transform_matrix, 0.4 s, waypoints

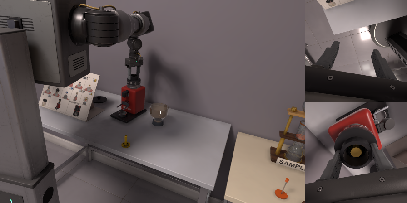R 657 -197 260, 0 -1 -100, -83 55 0, 57. L 400 331 346, 0 0 -100, -65 -76 0, 66. Base. Camera -619 -575 703, 89 17 -42, 22 -97 6
right matrix: -0.552 -0.834 -0.004 0.657 -0.834 0.552 -0.006 -0.197 0.008 0.000 -1.000 0.260; gripper: 0.057
left matrix: 0.760 -0.650 0.000 0.400 -0.650 -0.760 -0.004 0.331 0.003 0.003 -1.000 0.346; gripper: 0.066
base: 0.000 0.000 0.000

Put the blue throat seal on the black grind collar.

right matrix: -0.569 -0.823 -0.004 0.657 -0.823 0.569 -0.006 -0.197 0.008 0.000 -1.000 0.260; gripper: 0.067
